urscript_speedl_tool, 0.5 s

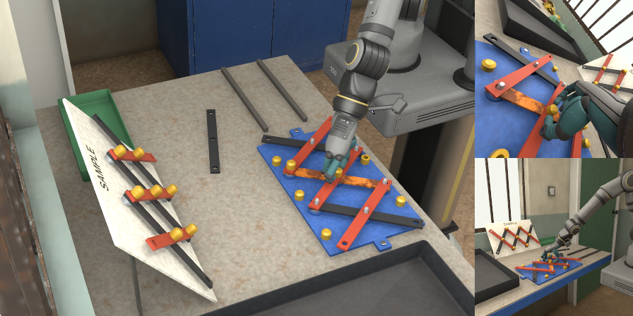R 195 805 866, 0 100 0, -53 0 -85, 15, tips 14 20 90, 14 59 92, 6 37 62. Base. Camera 830, 1 66 75, 100 -2 0

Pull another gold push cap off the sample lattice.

speedl(in_tool([0.000, -0.001, 0.001, 0.00, 0.00, 0.00]), a=5)
rq_move(239)
set_thumb([-0.001, 0.012, -0.001])
set_index([0.003, -0.017, 0.000])
set_middle([0.000, 0.000, 0.000])
set_base([0.000, 0.000, 0.000])
